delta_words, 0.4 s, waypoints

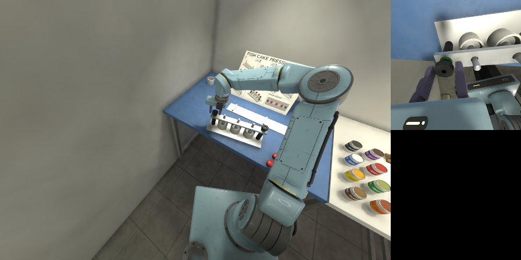R 131 516 523, -1 100 -1, 95 0 -31, 41. Camera 638, 0 79 61, 100 0 0

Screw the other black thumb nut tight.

R left 3 away 5 ccw 16
